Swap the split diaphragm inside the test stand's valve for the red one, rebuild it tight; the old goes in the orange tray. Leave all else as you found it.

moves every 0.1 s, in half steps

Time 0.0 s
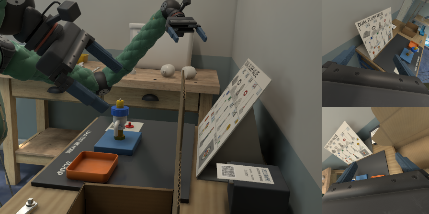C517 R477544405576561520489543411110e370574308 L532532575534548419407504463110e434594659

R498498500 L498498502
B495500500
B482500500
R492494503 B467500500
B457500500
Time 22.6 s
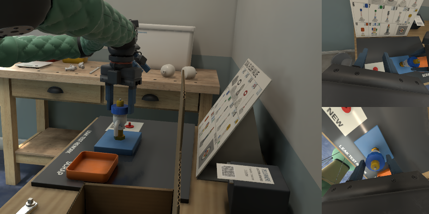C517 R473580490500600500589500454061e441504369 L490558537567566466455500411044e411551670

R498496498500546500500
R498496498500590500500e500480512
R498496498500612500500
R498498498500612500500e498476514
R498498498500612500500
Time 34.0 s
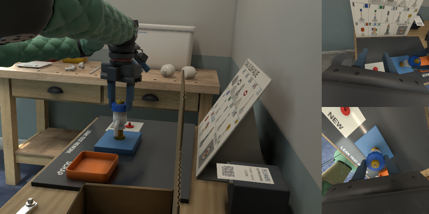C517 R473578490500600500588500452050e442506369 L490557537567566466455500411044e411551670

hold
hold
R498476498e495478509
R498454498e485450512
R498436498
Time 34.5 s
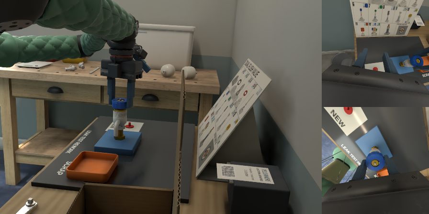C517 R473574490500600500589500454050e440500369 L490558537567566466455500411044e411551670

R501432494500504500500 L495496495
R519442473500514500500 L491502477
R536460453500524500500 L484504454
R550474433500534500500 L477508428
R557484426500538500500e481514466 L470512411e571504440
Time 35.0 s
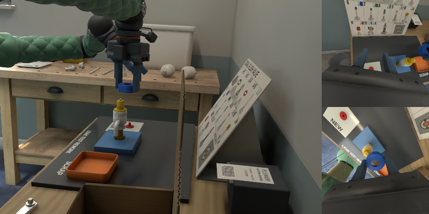C517 R480562482500600500580500440050e433494365 L487559529567566466455500411044e417551665

R559488424500540500500e484518468 L465512404e576504432
R557488426500540500500e486516474 L463512402e577504423
R553486430500538498500e487510477 L463512402e578506417
R547488439500532498500 L463512404e574508416
R536490455500524500500 L464512410e567506413
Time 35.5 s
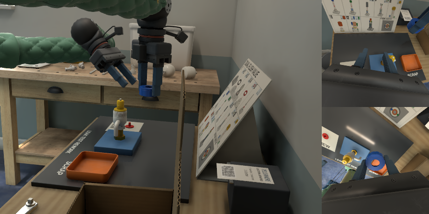C517 R495559464500600501556500417050e428496356 L478563504568566466455500410044e437551645

R522494471498516500500e498492502 L469512419e558506420
R510496487e501488510 L476506441
R500494498500502498500 L483504462
L490500483
L495498495
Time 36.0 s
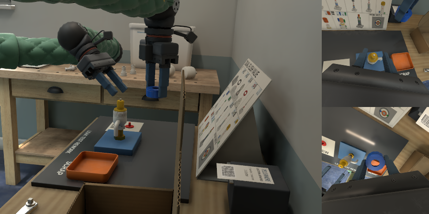C517 R498559459500600500550500413050e426495355 L473565490568566467455500410044e447551631

hold
hold
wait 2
R499496504
R497496506 L497498506
R497496506
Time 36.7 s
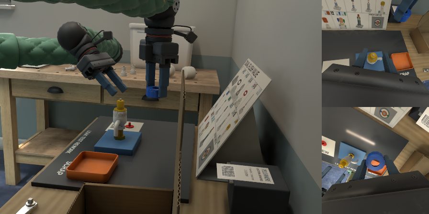C517 R498559460500600500550500413050e426494356 L473565490567566466455500411044e447551631

hold
hold
hold
L504508499500500500494
L508522497
L508532497
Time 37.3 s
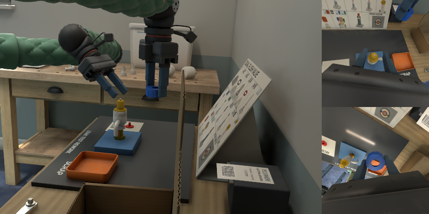C517 R498559460500600500550500413050e426494356 L474568490567566466455500411040e447553631

L506532499
L502530500
L498522500
L496510501
L498502502
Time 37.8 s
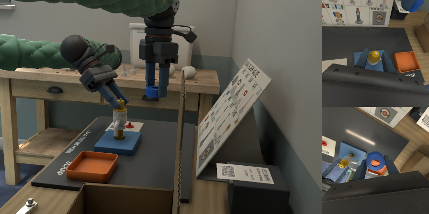C517 R498559460500600500550500413050e426494356 L475575490567566466455500411038e446558631

hold
L498498502500498500477
hold
hold
hold
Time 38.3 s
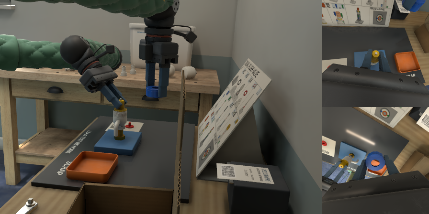C517 R498559460500600500550500413050e426494356 L475575490568566467456500410020e446558631

hold
hold
L498496500500500500493
L498496500500500500504
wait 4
L498480502e499490506
L499462504e499476506
L506452513500498500500
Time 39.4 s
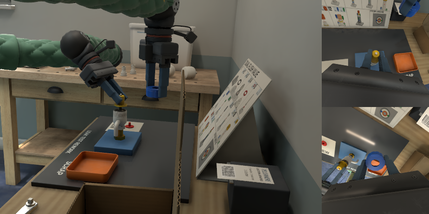C517 R498559460500600500550500413050e426495356 L475570490568566467456500410019e447555631

L518458526500496500500
L539478549500490500500
L556498571500486498500
L563514581500484498500e461518554
L565520584500482500500e460518552
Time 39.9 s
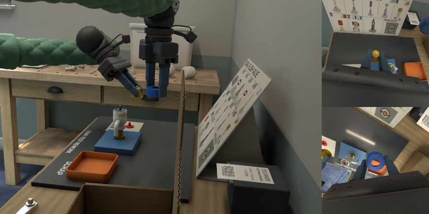C517 R498559460500600500550500413050e426494356 L488569505571566474466500406019e440554641

L561530579500482500500e464524545
L556546573500484500500e465534539
L539566553500488498500e472544530
L525582535e478550517
L510590517500496500500e485556510
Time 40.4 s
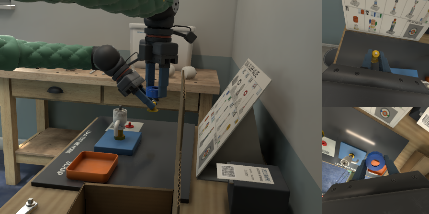C517 R498559460500600500550500413050e426495356 L499585519573566482476500403019e432562650

L503588506e489556506
L498572500e494544499
L496556499
L496534501
L498524500500500500524
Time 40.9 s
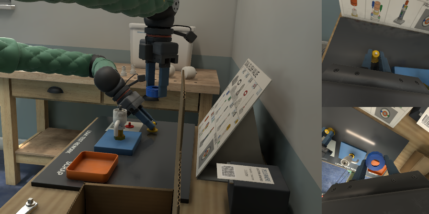C517 R498559460500600500550500413050e426495356 L499601520573566483477500403019e430571651

L498512500
hold
hold
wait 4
L500496498
hold
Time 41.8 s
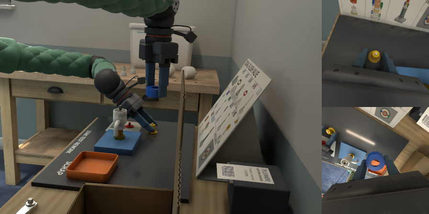C517 R498559460500600500550500413050e426495356 L499602519573566482477500403043e430573651

hold
hold
L498474500
L498448500e506474501
L498414500e510458499
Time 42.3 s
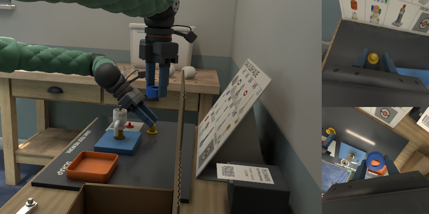C517 R498558460500600500550500413050e426494356 L500595519573566482477500403043e430570651

L496396501e512452496
L493386495500502500500e515442492
L486390486500504500500
L465410460500508500500
L441436437500514500500
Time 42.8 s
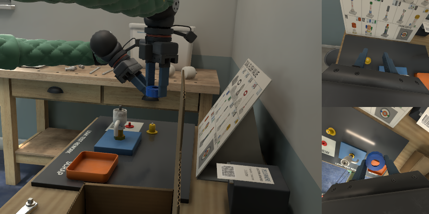C517 R498558460500600500550500413050e426495356 L495570514572566479473500404043e434556648

L427470421500518500500
L420488414500518500500e541496446
L425502419500518500500e538502449
L432502428500516500500e534504451
L449502448500512500500e525508460
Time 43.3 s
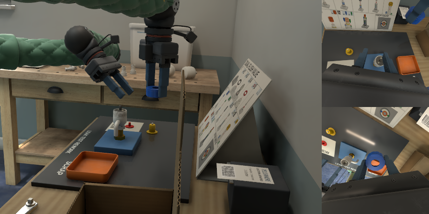C517 R498559460500600500550500413050e426495356 L476568494568566469458500409043e444553635

L463500464500508500500e517504476
L480500482
hold
hold
hold
hold
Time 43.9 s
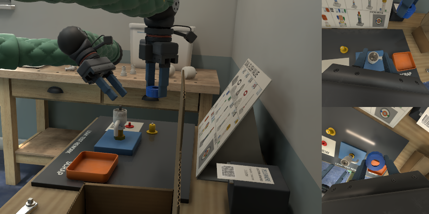C517 R498559460500600500550500413050e426494356 L473569490568566467456500410043e447553631

L504512497498502498486
L508526497
L508534499
L504530499
L500516500
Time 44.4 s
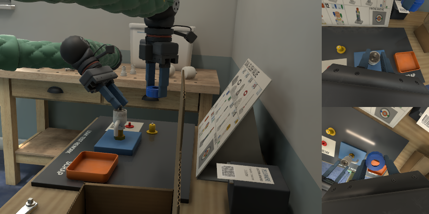C517 R498559460500600500550500413050e426495356 L475576489568565466455500411029e446558631

hold
hold
L496498503500500500477
hold
hold
L498496500
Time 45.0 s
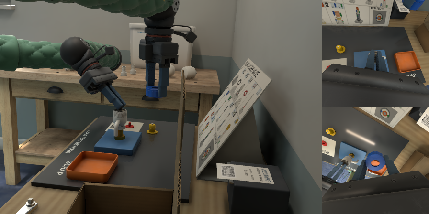C517 R498559460500600500550500413050e426494356 L475576490568565466455500411007e446559631

L498496500500500500497
hold
hold
L498498502500500500506
hold
hold
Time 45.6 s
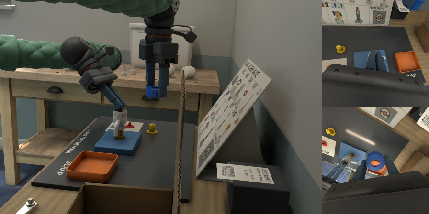C517 R498559460500600500550500413050e426494356 L475576489567566466455500411004e446559631

hold
hold
hold
L498478500
L495462495
L490462473500504500500e515478478
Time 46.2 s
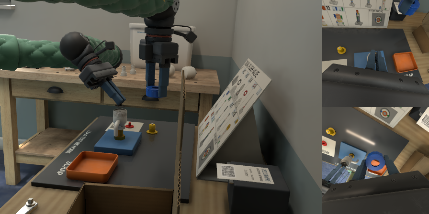C517 R498559460500600500550500413050e426494356 L474571488567566466455500411005e447557630

L483476446500510500500e526490454
L477490420500514498500e536502433
L473504403498516500500e540512418
L472506397498518500500e537506416
L471508399500518500500
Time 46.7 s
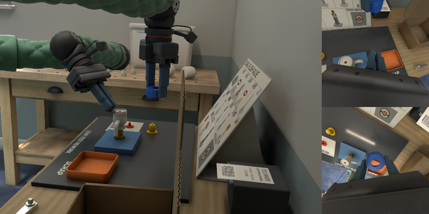C517 R498559460500600500550500413050e426495356 L469571466562566457444500417005e456554613

L469512401500518498500
L472524407500516498500
L475544417498514500500e517540431
L482562436498512500500e510544450
L487572465
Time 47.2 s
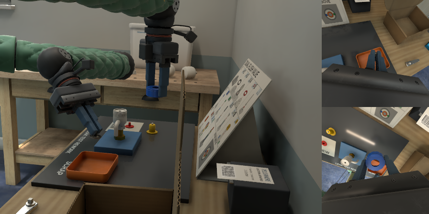C517 R498559460500600500550500413050e426494356 L463583444557565450434500425005e462560593

L494572489
L498552500
L496538503
L498518502
hold
